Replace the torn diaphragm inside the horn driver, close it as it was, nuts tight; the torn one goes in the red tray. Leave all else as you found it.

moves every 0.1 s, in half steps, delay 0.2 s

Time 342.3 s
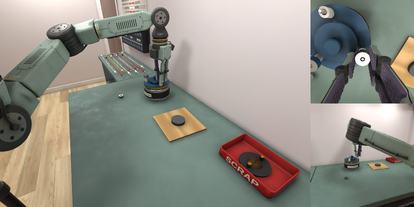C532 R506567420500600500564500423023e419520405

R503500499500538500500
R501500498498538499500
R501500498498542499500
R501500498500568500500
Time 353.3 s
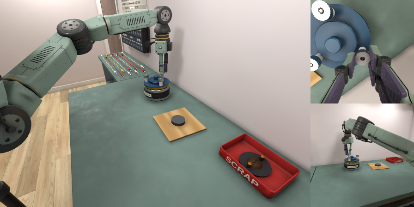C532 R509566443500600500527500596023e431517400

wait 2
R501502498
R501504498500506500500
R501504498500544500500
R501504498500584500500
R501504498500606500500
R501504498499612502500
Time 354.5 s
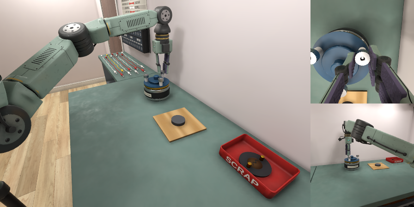C532 R509566443499600501595501530023e431519401

R503502499500610500500
R504502501498612499500
R506502499498612499500
R506502499499610497500
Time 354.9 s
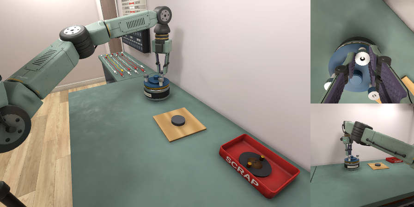C532 R509566443499600500592501462023e430522402

R506502499499612497500
R504502498498610499500
R505502496500612500500
R505502496500612500500
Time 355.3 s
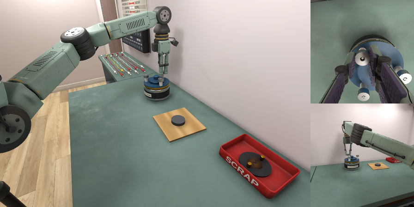C532 R509566443500600500537501407023e430523403

R505502496498612499500
R505502496497610501500
R505502496497612501500
R503502495498610499500
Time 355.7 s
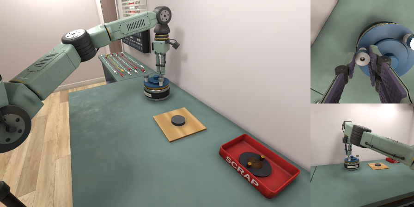C532 R509566443500600501459501409023e430525404

R503502495498610499500
R503502495497610501500
R503502495497612501500
R503502495498612499500
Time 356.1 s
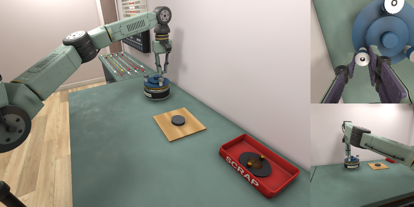C532 R509566443500600501403500475023e431526404

R503502495500610500500
R502502497500602500500
R502502497497566501500
hold
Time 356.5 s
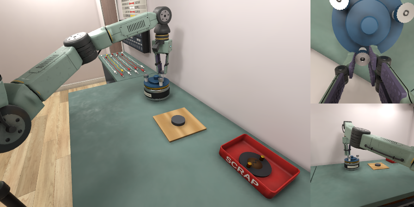C532 R509566443500600501415499553023e431527404

hold
hold
R500500500500500500500
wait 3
R500500500500500500510
R500500500500500500507
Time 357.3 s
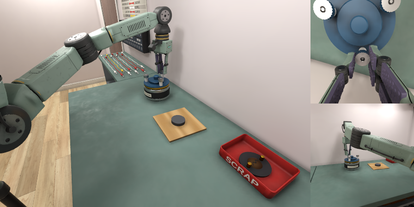C532 R509566443500600500427500568023e431528404

hold
R500500500
R500500500500484500500
R501500498500442500500
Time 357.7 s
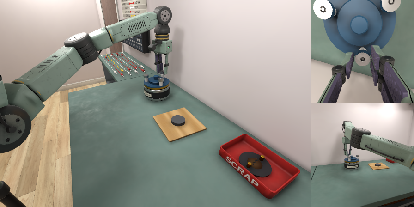C532 R509566443500600500427500568030e431528404

R501500498500404500500
R501500498501388498500
R501500498501386498500
R500500500500388500500
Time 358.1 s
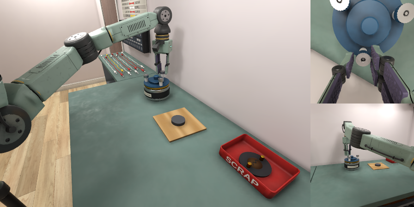C532 R509566443500600500411500545030e431527404

R500500500500386500500
R500502500500388500500
R500500500500388500500
R500500500500388500500
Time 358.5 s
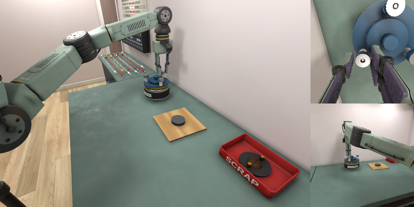C532 R510566443500600500411500454030e431526404

R500500500501388498500
R500500500501388498500
R500500500500384500500
R500500500500384500500
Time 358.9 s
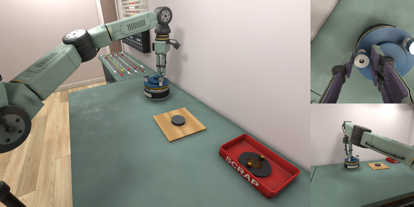C532 R510566443500600500473500404030e431525403

R500500500500386500500
R498500499501386498500
R500500500500388500500
R500500500500386500500
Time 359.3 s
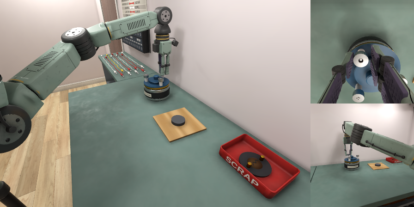C532 R510566443500600500545500411030e431523403

R500500500500386500500
R499500502500384500500
R500498500501386498500
R501500498501384498500
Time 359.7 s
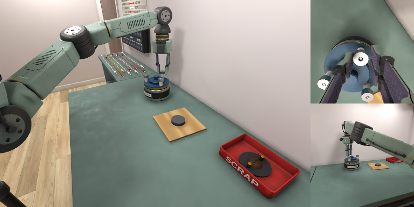C532 R510566443500600500599500484030e431521402

R500500500500386500500
R500500500500388500500
R500500500500388500500
R500500500500386500500
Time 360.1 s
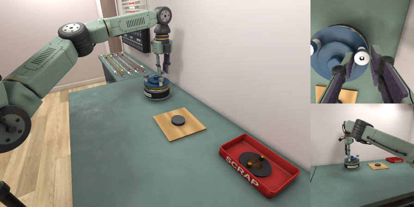C532 R510566443500600500578500563030e430519401

R500500500500404500500
R500500500500446500500
hold
R500500500500498500500
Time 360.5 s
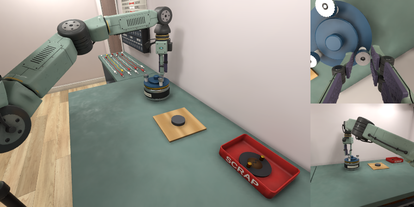C532 R510566443500600500518500598030e431517400

R500500500500500500488
hold
hold
hold
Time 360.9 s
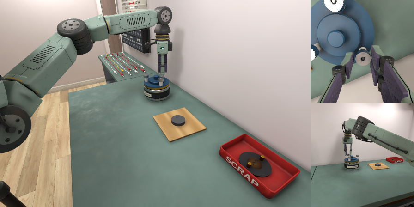C532 R510566443500600500503500600028e431517400

R501500498500518500500
R501500498500560500500
R501500498500596500500
R500500500500612500500
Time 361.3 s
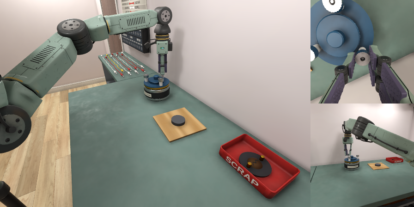C532 R510566443500600500505500600023e431517400

R500500500498612499500
R500500500498614499500
R503500499500614500500
R503500499500616500500
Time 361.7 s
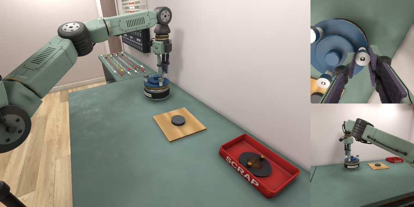C532 R509566443500600500574500567023e430519401

R503500499500612500500
R504500501500614500500
R504500501500614500500
R504498501498614499500
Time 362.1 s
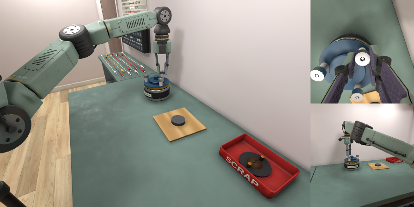C532 R509566443499600500599501490023e430521402

R506498499498614499500
R506498499499614497500
R504498498501614498500
R505498496500616500500
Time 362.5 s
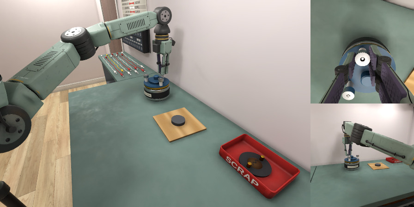C532 R509566443499600500559501419023e431523403

R505498496498612499500
R503498495498616499500
R503498495498614499500
R503498495500612500500
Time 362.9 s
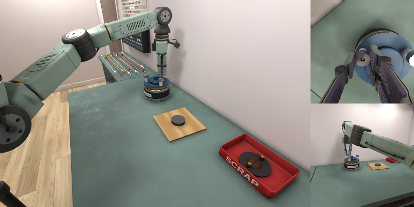C532 R509566443499600501480501402023e431525403

R503498495499614502500
R502498497497616501500
R502498497497616501500
R502498497498614499500
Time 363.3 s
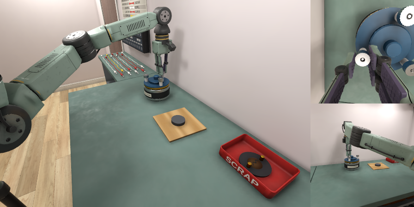C532 R509566443500600501414500448023e430526404

R502498497500614500500
R502498497500614500500
R502498497500598500500
R502498497500556500500
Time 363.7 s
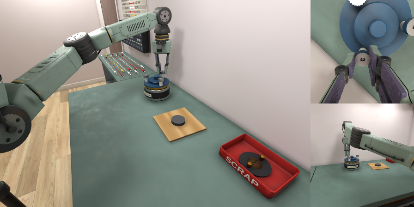C532 R509567443500600501404500529023e431528404

R501498498500518500500
hold
hold
R501498498500500500510
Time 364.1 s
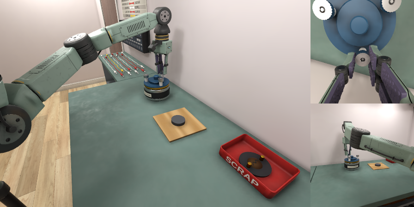C532 R509567443500600501427500568023e431528404

R501500498500500500507
hold
hold
R500500500500482500500
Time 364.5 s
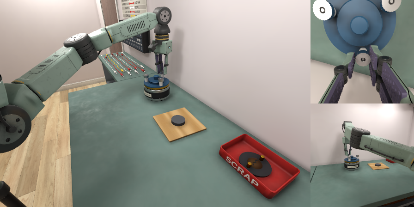C532 R509566443500600501427500569025e431528404

R500500500500438500500
R500500500500402500500
R500500500500388500500
R500500500500388500500
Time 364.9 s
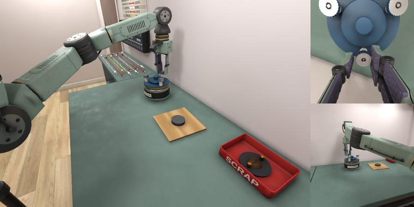C532 R510566443500600501415500553030e431528404

R500500500500388500500
R500500500501386498500
R500500500501386498500
R500500500498388499500
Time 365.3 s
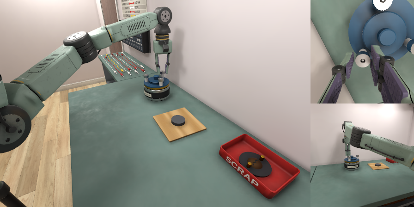C532 R510567443499600500404499474030e431527404

R500500500498388499500
R500500500500386500500
R499500502500384500500
R500498500500386500500
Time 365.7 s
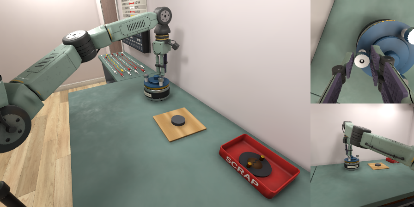C532 R510567443500600500445500417030e431525404

R500500500500386500500
R500500500500386500500
R500500500500388500500
R500500500500388500500
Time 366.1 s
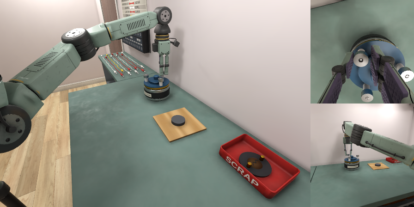C532 R510566443500600500526500403030e431524403

R500500500500386500500
R500500500500386500500
R500500500500386500500
R500500500500388500500
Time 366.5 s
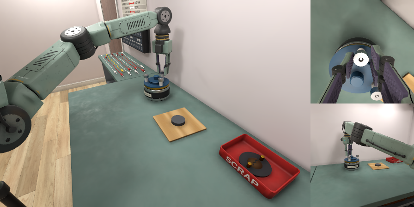C532 R510567443500600500593500463030e430522402

R500500500500386500500
R500500500502386501500
R501500498500386500500
R500500500500388500500
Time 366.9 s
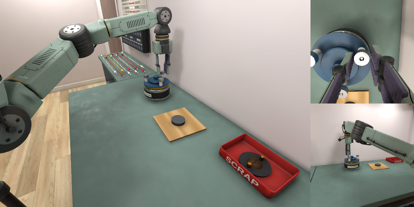C532 R509567443500600500589500545030e430520402

R500498500500386500500
R500498500500404500500
R500500500500446500500
hold
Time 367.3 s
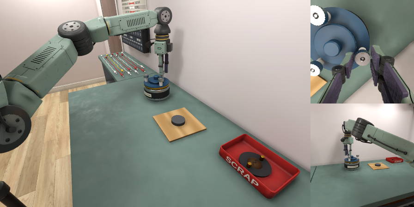C532 R510567443500600500527500596030e431518401

hold
R500500500500500500488
hold
hold
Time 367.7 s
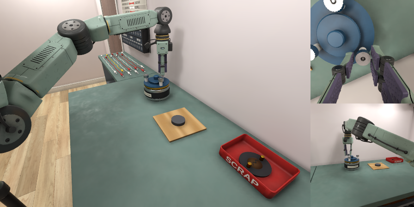C532 R510567443500600500503500600030e431517400

hold
hold
hold
R499500497500518500500
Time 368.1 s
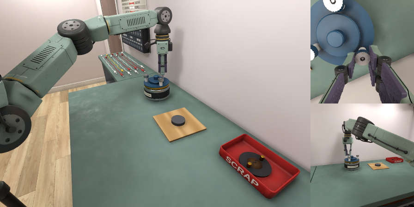C532 R510567443500600500503500600023e431517400

R499500497500560500500
R500500500500598500500
R500500500500612500500
R500500500500614500500
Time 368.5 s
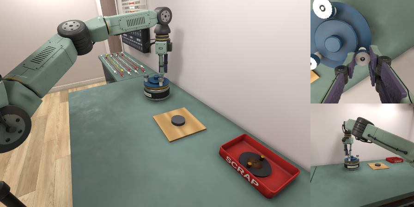C532 R509567443500600500531500595023e430517401

R500500500500616500500
R502500501500614500500
R502500501500616500500
R503500499500614500500
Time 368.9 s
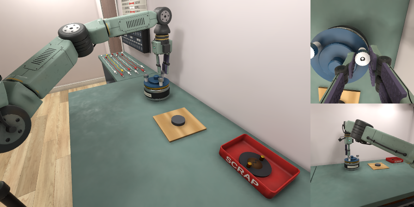C532 R509567443500600501591500541023e430520402

R504500501500614500500
R504498501498616499500
R504498501498614499500
R506498499500614500500
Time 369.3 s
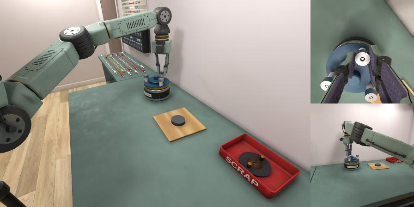C532 R509567443499600500591501459023e430522403

R506498499501614498500
R504498498498616499500
R504498498498614499500
R505498496498616499500
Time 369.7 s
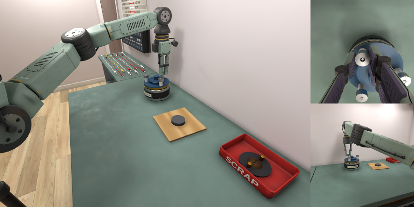C532 R509567443499600501532501405023e430524403

R505498496498616499500
R503498495498616499500
R503498495498616499500
R503498495498614499500
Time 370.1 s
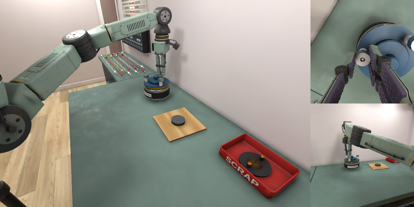C532 R509567443499600501461500408023e431525404

R503498495500614500500
R502498497500616500500
R502498497497612501500
R502498497497612501500
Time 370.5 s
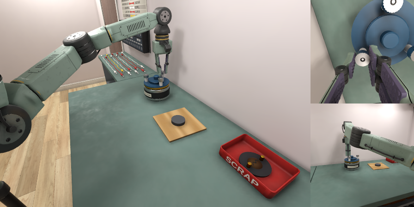C532 R509567443500600501405500469023e430527404

R502498497500614500500
R502498497500596500500
R502498497500552500500
hold
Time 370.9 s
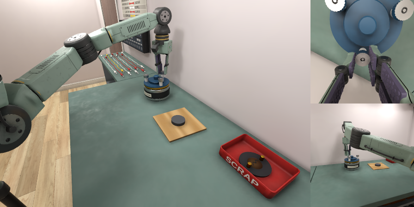C532 R509567443500600500418500557023e431528404

hold
R501498498500500500510
R501498498500500500507
R501500498
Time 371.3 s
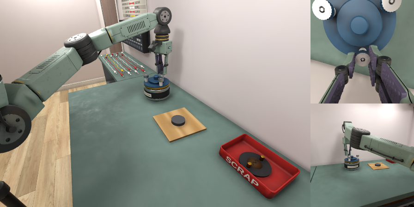C532 R509567443500600500427500568023e431528404

hold
R500502500500496500500
R500500500500462500500
R500500500500418500500
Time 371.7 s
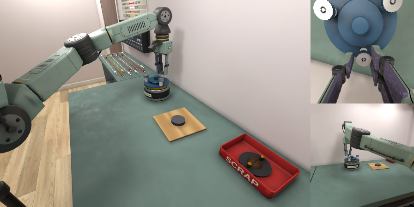C532 R510567443500600500427500568030e431528404

R500500500500394500500
R500500500500388500500
R500500500500388500500
R500500500501386498500
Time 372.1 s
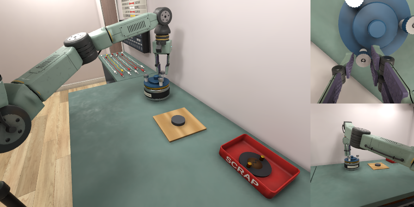C532 R510567443499600500401499515030e431528404

R500500500501388498500
R500500500500388500500
R500500500500388500500
R500500500500386500500
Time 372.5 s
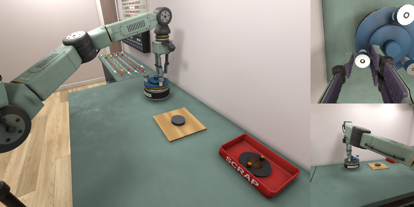C532 R510567443500600501422500437030e430526404

R500500500500386500500
R500498500501386498500
R500498500501386498500
R499500502500386500500
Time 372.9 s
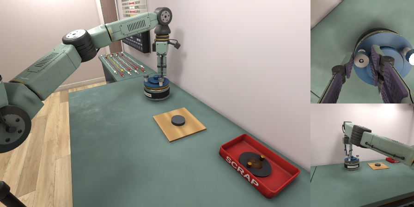C532 R510567443499600500494500400030e431525403

R500502500500388500500
R500500500500384500500
R500498500500386500500
R500500500501386498500
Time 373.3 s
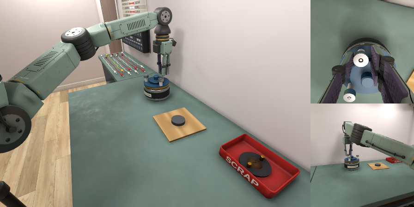C532 R510567443500600500562500422030e431523403

R500500500501388498500
R498500499500386500500
R500500500500386500500
R500500500500388500500
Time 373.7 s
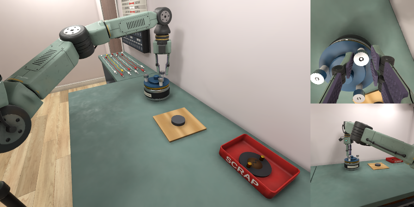C532 R509567443500600500600500505030e430521402

R500500500500384500500
R500500500500388500500
R500500500500386500500
R500500500501388498500
